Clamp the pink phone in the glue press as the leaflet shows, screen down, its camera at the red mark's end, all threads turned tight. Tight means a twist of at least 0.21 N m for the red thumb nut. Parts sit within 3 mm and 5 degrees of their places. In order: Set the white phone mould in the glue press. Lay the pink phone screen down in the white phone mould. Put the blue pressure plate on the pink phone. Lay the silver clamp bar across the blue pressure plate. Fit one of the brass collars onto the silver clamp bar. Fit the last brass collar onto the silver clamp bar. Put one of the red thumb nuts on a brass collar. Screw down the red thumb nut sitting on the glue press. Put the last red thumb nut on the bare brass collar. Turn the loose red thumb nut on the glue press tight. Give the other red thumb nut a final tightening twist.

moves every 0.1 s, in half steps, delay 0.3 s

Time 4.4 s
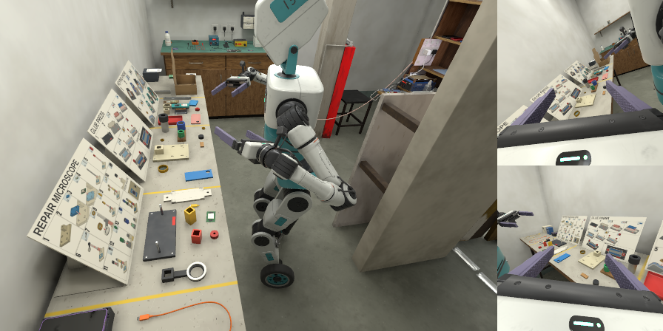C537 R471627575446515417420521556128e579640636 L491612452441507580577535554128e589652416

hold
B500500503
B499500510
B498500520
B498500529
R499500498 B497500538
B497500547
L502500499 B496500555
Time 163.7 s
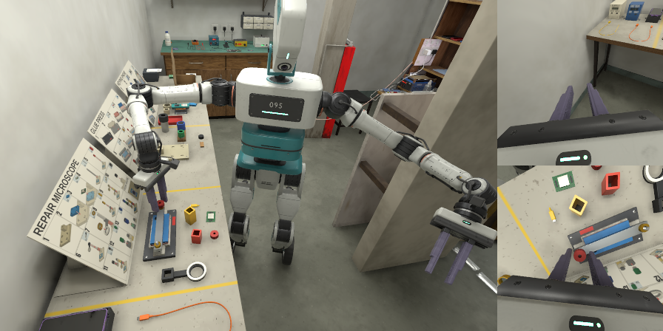C537 R428672416501600500477500403042e402599487 L631652342449560438423499563035e658625458

R500500500500394500500
R500500500499394503500
R500500500499394503500
R500500500500394500500e502494499
R500500500500398500460
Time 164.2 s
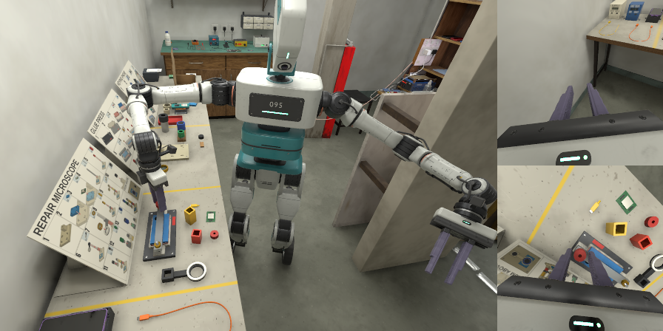C537 R428672416501600500571499430042e402599487 L631652342449560438423499563035e658625458

R500498500500430500460
R500500500500464500460
hold
R500500500500496500468
hold
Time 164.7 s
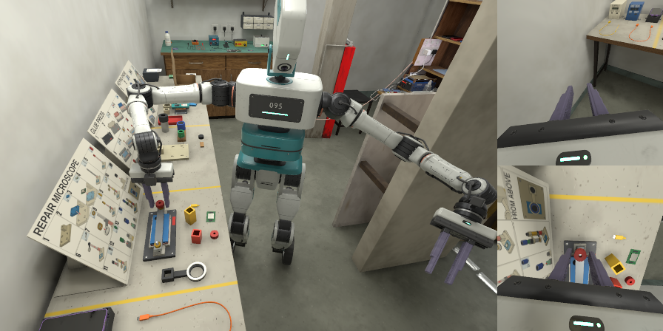C537 R428672416501600500599499513042e402599487 L631652342449560438422499563035e658625458

hold
hold
hold
R500500500500546500500
R500500500500592500500
R500500500500606500500
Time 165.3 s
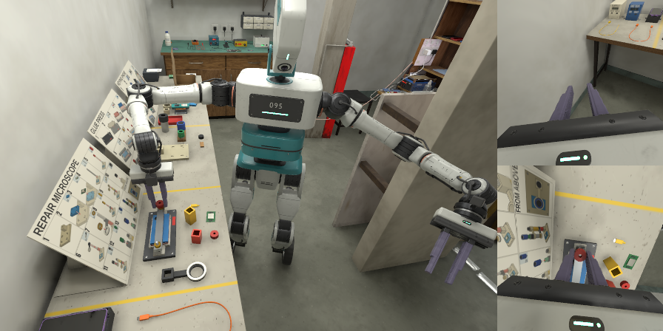C537 R428672416501600500598499520028e402599487 L631652342449560438422499563035e658625458

R500500500502606499500e501494497
R500500500502606499500
R500500500500608500500
R500500500500608500500
R500500500502606499500
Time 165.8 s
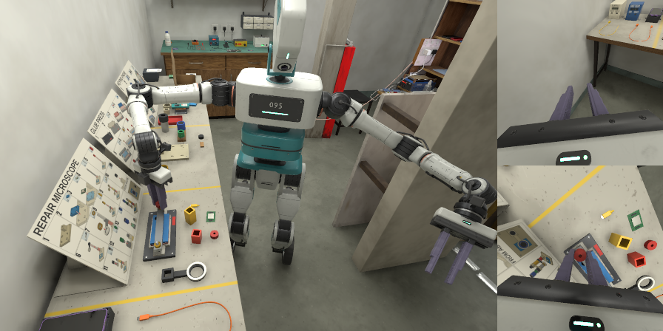C537 R428672416501600500579499438028e402599487 L631652342449560438423499563035e658625458

R502500499502606499500e501498497
R501500497500606500500
R501500497500606500500
R501498497499606498500e501496497
R501498497499606498500
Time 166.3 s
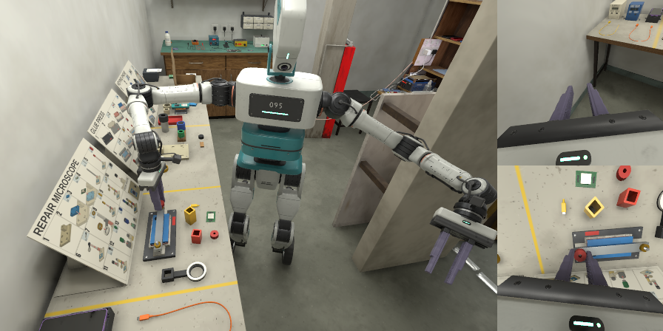C537 R428672416500600500488500401028e402599487 L631652342449560438423499563035e658625458

R501498497499608498500
R501498497499608498500
R501498497501606497500
R499498498501606497500e503494495
R499498496499606498500
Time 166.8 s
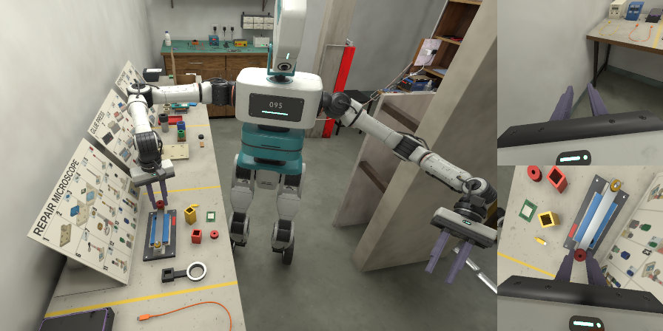C537 R428672417500600500409500460028e402598487 L631652342449560438422499563035e658625458

R499498496500608500500
R499498496500608500500
R499498496500606500500
R499498496500606500500e501494497
R499498498500608500500
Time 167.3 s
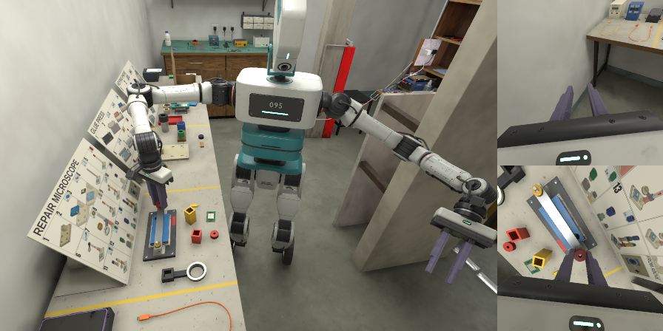C537 R428672417501600500418500557028e402598487 L631652342449560438422499563035e658625458

R499498498500608500500
R497498499500606500500
R497498499500606500500
R497498499500606500500e501492502
R497498499500600500514
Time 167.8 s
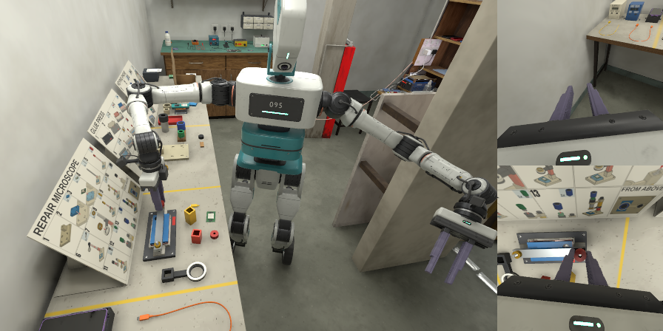C537 R429672416501600500507500600028e402598487 L631652342449560438422499563035e658625458

R497498499502570499500
R499498498500536500500
R499498498500516500500
hold
hold
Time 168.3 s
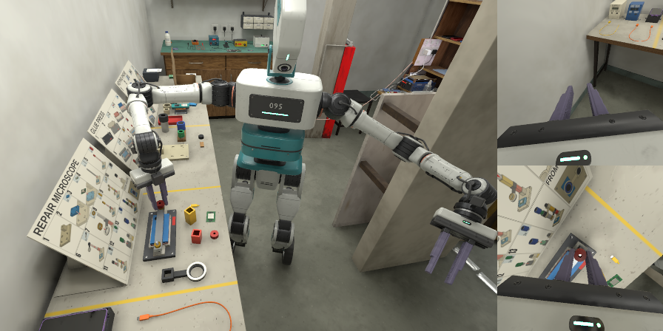C537 R428672416500600500578500563028e402597487 L631652342449560438422499563035e658625458

hold
R499500503
hold
R500500500
hold
hold
